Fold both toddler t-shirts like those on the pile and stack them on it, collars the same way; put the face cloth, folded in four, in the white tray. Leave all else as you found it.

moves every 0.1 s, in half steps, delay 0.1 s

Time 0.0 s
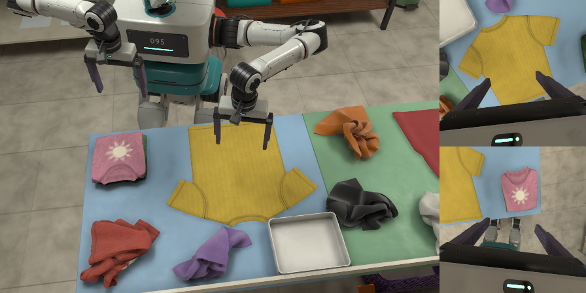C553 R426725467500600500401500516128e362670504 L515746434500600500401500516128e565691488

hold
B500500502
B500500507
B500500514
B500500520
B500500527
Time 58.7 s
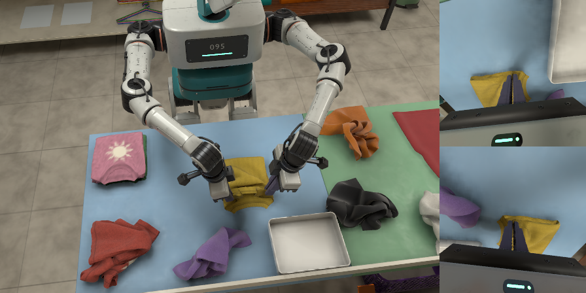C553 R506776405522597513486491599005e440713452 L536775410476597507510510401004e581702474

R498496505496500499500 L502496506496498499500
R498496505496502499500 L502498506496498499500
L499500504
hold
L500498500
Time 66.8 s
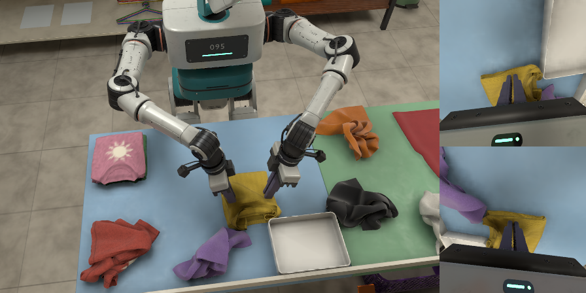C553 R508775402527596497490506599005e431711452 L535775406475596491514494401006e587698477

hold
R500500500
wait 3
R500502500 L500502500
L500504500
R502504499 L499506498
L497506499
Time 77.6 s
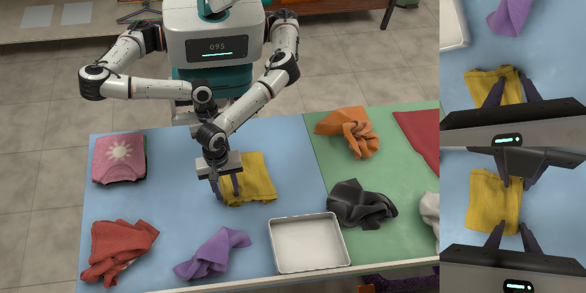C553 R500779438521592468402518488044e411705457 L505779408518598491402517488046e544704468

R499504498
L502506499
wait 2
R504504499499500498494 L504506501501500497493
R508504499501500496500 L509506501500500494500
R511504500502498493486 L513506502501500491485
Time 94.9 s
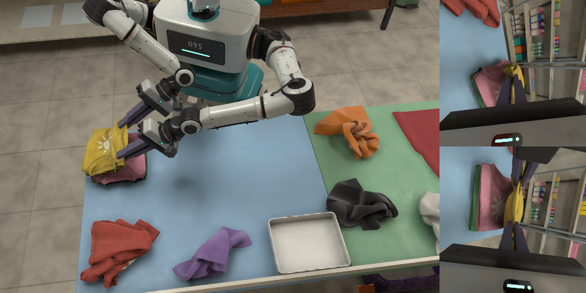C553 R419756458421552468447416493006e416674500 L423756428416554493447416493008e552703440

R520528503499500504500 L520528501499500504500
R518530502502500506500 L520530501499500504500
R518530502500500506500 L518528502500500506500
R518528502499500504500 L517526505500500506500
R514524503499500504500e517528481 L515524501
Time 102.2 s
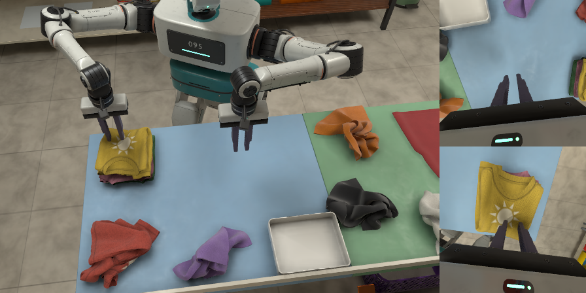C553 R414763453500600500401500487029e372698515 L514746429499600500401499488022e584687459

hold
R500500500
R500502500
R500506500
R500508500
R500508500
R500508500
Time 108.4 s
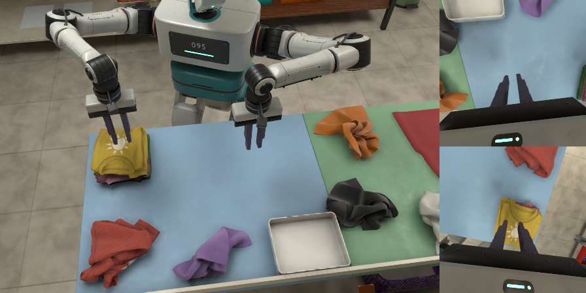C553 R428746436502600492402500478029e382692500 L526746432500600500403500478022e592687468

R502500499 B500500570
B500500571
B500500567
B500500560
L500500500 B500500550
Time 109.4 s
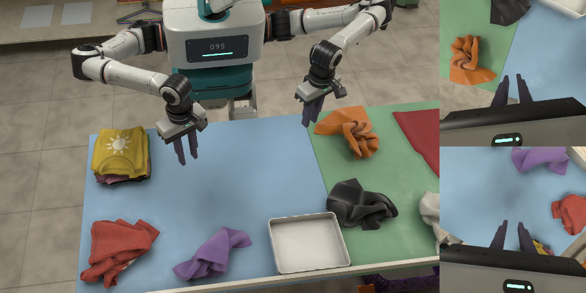C553 R476746420504600493418500443029e409692462 L568746454499600500418499442022e615687512

R500500500
hold
hold
R499500498 L497500499
R490498491497504499500 L490498495496504501500
R480496480495508498503 L479496490494506502504
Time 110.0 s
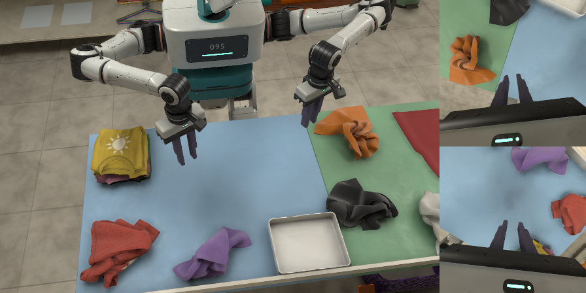C553 R475746419505600493418500443029e409692462 L567746454500600500418500442022e615687511

R469494467490510497500 L465494485490510502500
R460492455488514496504 L454492478486512503506
R453490447487518494500 L445490473485516505500
R448490440485518495500 L440490471485518505503
R446490439483520495500 L438490471482518504500e479486484
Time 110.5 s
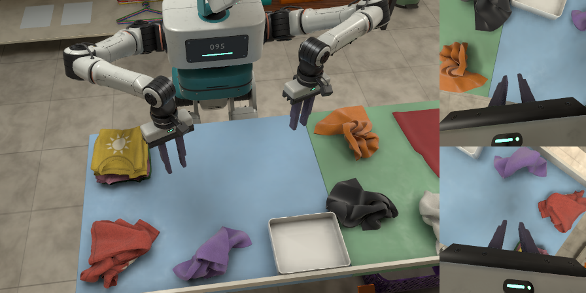C553 R465744408507598482411498455033e401693465 L555744448496599488412491454031e611685507

R446490441483520494503 L438490471482518504503e480484486
R446488441483520494500 L438488471483518506500e481488483
R446488439483520495500 L438488469483518506503
R446490441483518495500 L440490471483516506500
R449490442485518493503 L440490471483516506500
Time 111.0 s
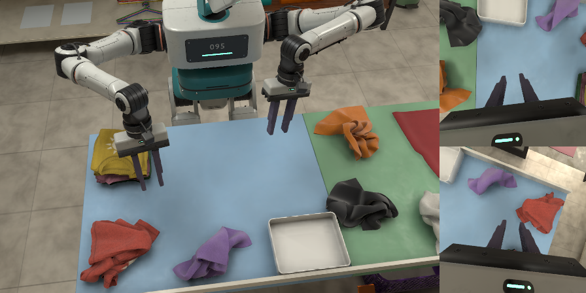C553 R451741393508594468404498471036e395695467 L540741441489596476406482470037e606682503

R452490445485518495500 L444490474482516504500
R456490450486516497500 L449490476484516504503
R465492462488512496500 L462492482489512504500
R475496473492510496500 L474496486492508503500
R488496485 L485498495
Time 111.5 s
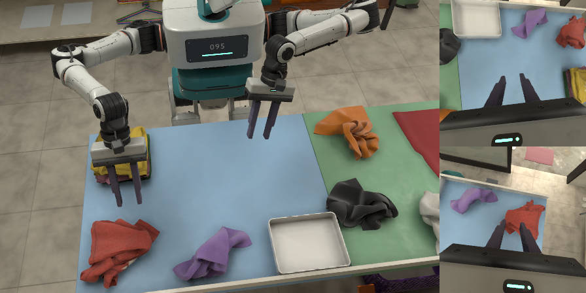C553 R439739379506589455401500485039e392697468 L526739434482592464404475486040e602681498

hold
L500498500499500503500
Le502496506
hold
hold
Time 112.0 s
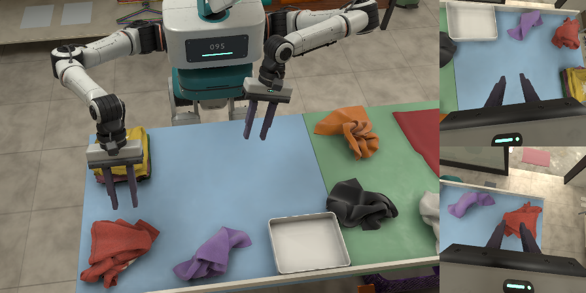C553 R438738377506588454401500488039e392697468 L524738433480591463404474488040e601681498

R486510507503500501500
R471522515509500501497
R458536519513500502500e484506510
R449546525518500502500
R446556526522500503500
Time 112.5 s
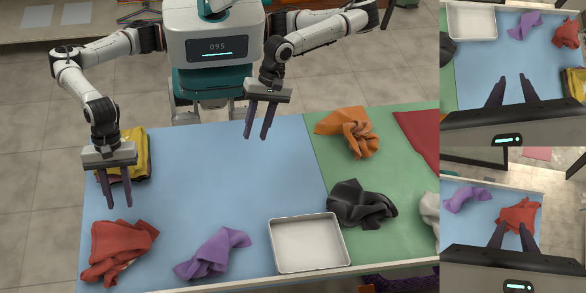C553 R432743380505591459401500488036e390698470 L524739433480591463404474488040e601681498

R446568526525500504495
R454574521522500503500
R464576517520500503500
R473574514518500502500
R482570509513500502500
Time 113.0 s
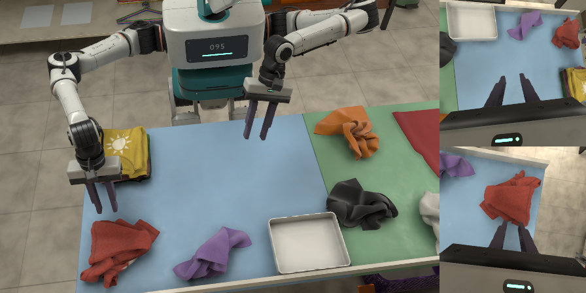C553 R418763386503598480401500488031e388706469 L524738433480591463404474488040e601681498

R489556504509500501500
R494542502505500502500
R498522501
hold
hold
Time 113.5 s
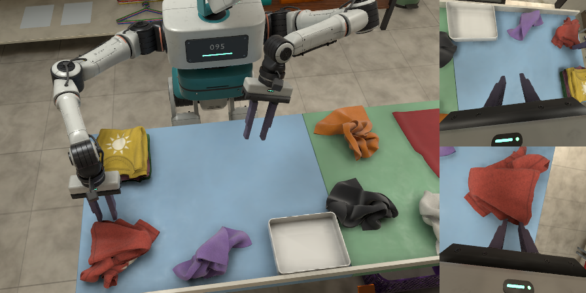C553 R416775387502599486401500488031e388710467 L524738433480591463404474488040e601681498

hold
R500500500
R500504500502500499500
R500506500
R499510498
R499510496
R499510496503500501500
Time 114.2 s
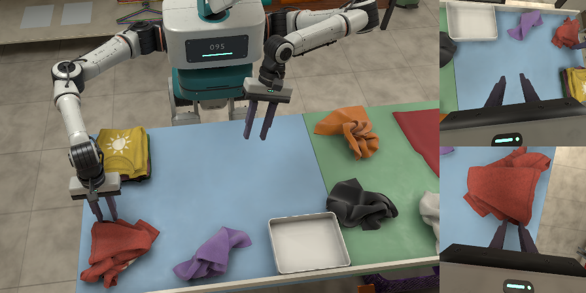C553 R416776387502599487401500488031e389710467 L524738433480591463404474488040e601681498

R501510497504500501500
R501510497504500501500
R501510496
R502508493503500501500
R500506494504500501500
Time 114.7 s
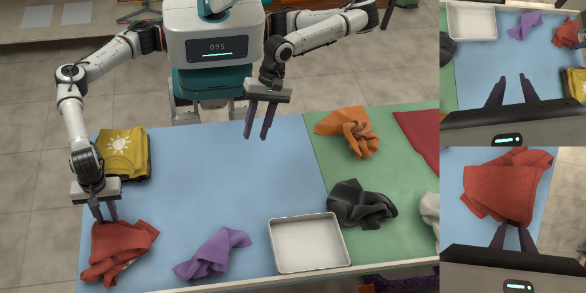C553 R416779386501599490401500488031e391712465 L524738433480591463404474488040e601681498

R501504497
hold
L500500500
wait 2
R500502500
R500504500
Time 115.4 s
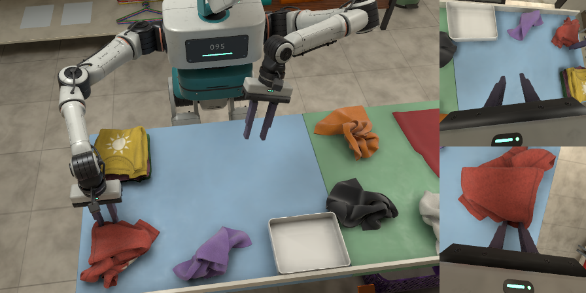C553 R416780386501600491401500488031e393712463 L524739433480591463404474488040e601681498

hold
hold
R500504500
hold
hold
R500504500
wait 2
R500504500500500500493
hold
R502506499500500500490
hold
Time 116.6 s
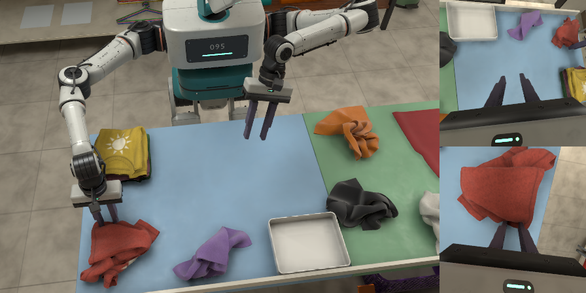C553 R416780386501600491401499488032e393712463 L524738433480591463404474488040e601681498

R503504501501500497490
hold
R502506499500500500494
hold
R503504501
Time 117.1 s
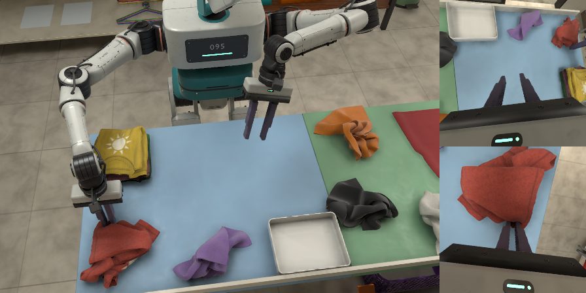C553 R416780385501600491401499488013e393712463 L524738433480591463404474488040e601681498

hold
R502506499502500499493
R502506499502500499493
R503504501499500498495
R503504501
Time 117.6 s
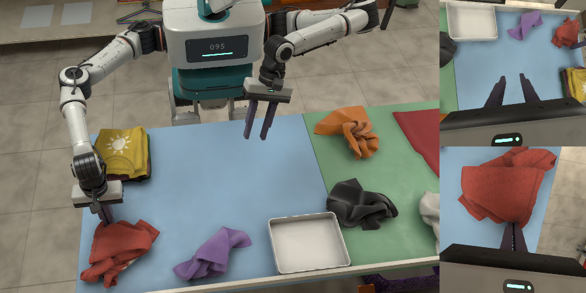C553 R417780385501600491401500488002e394712463 L524738433480591463404474488040e601681498

R503506501
hold
hold
R500500500500500500500
R503494503
R505486507
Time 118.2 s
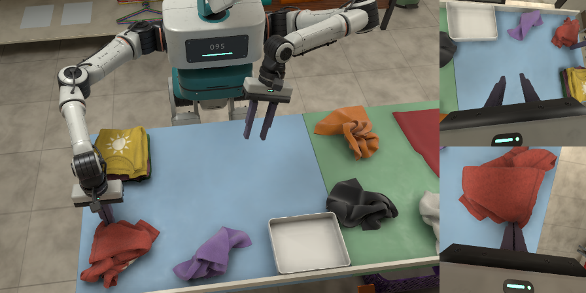C553 R417780386501600491401500488002e393712463 L524739433480591463404474488040e601681498

R509474512
R514464514497500499500
R519458517496498499500
R520456520494500500500
R522458520493500498500
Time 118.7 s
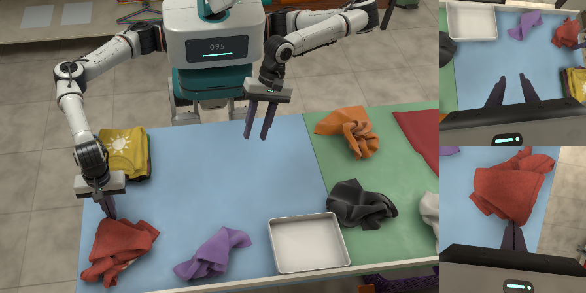C553 R420773389501599489401500487002e390709466 L524739433480591463404474488040e601681498

R523464517495500498500
R520474514497500499500
R514482510
R508490505
hold
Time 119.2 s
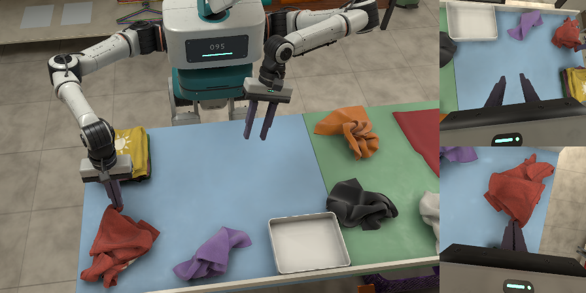C553 R425764393502599484401500488002e387706469 L524739433480591463404474488040e601681498

hold
R500500500498500501500
hold
hold
R503488497497500499500
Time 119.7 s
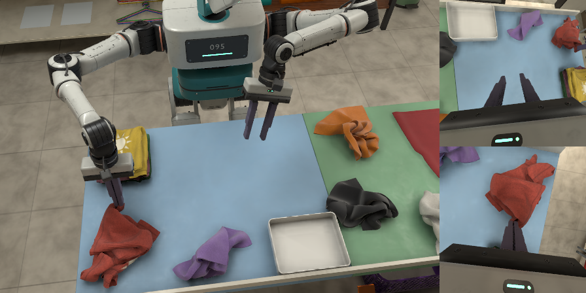C553 R426764393502599483401499488002e387705469 L524738433480591463404474488040e601681498

R507474495495500498500
R511458496491500499500
R515448495487500498500
R516438492485500499500
R518430491484500497500
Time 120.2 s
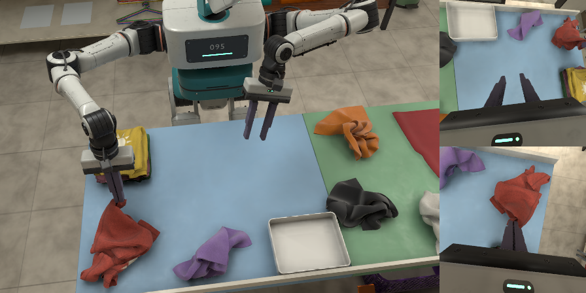C553 R428755392503597477401500488002e386703471 L524739433480591463404474488040e601681498

R519428493484500497500e502470510
R518428496484500497500
R516428496484500497500
R512428498485500499500
R511426500483500500500
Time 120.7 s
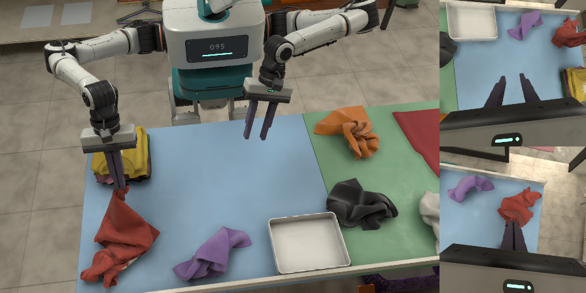C553 R433736391505592462401500488002e386696473 L524739433480591463404474488040e601681498

R509426501482500498500
R507426502484500497500
R507426502484500497500
R508424499482500498500
R506424500482500498500e503474514
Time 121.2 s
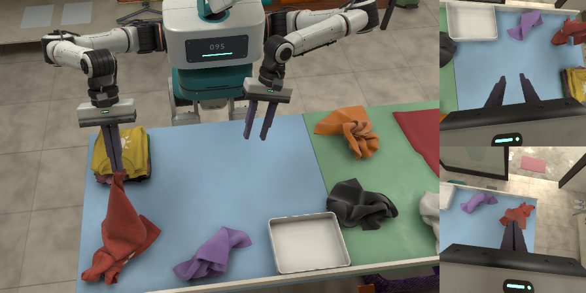C553 R435715391507585448401500488002e386691477 L524739433480591463404474488040e601681498

R506426500484500497500
R507426502484500497500
R509428501483500500500
R511426500483500500500
R511426502482500498500
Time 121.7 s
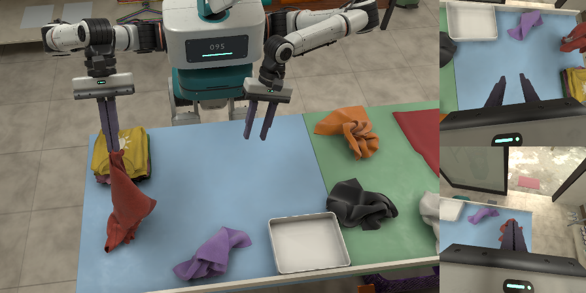C553 R437695391508576435401500488002e388684480 L524739433480591463404474488040e601681498

R514426503482500498500
R519422506482500498500 L500500500
R522418509482500498500
R526418514482500498500e518468515
R528420518482500498500
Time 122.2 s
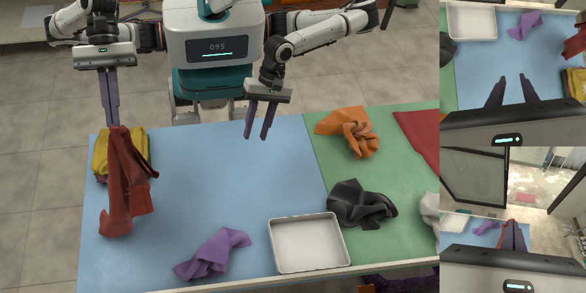C553 R442673392509564424401500488002e392678481 L524739433480591463404474488040e601681498

R533428520482500498500
R535438521482500496500
R536456523482500498500
R537470525485500499500
R540482528491500499500
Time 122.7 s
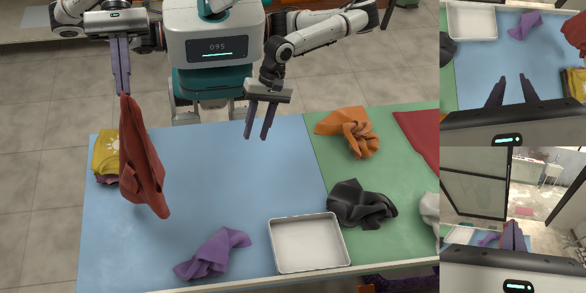C553 R451656398510551414401500488002e396671485 L524739433480591463404474488040e601681498

R546488532495500498500
R550492539
R552494545498498501500
R556494548496498501500
R559496551
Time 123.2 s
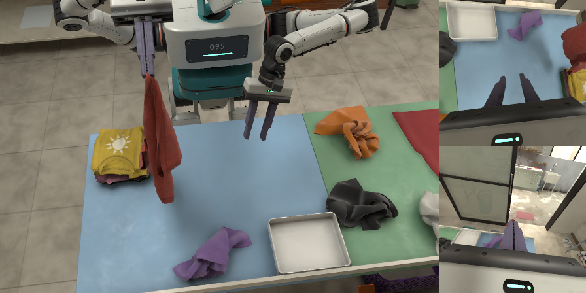C553 R463652408511546412401500488002e400667486 L524739433480591463404474488040e601681498

R557498552497500499500e530474517
R554498549e528474518
R542500540
R529500528500500500500
R516500513
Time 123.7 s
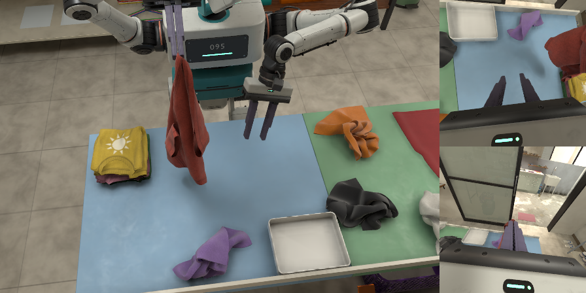C553 R479651422511543411401500488002e408660490 L524738433480591463404474488040e601681498

hold
hold
hold
R500500500
hold
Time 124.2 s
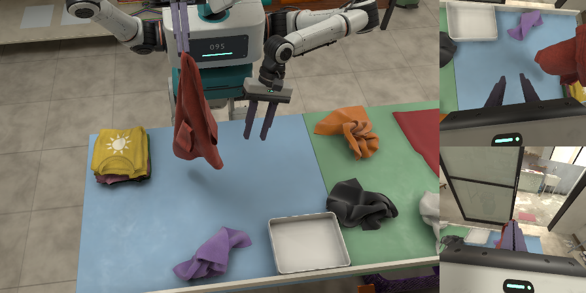C553 R480651423511543411401500488002e408660490 L524739433480591463404474488040e601681498

hold
hold
hold
hold
hold
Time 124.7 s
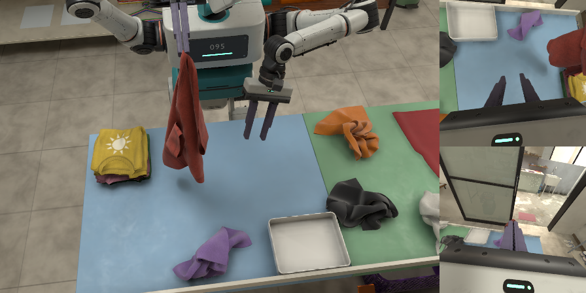C553 R480651423511543411401500488002e408660490 L524739433480591463404474488040e601681498

hold
hold
hold
hold
hold
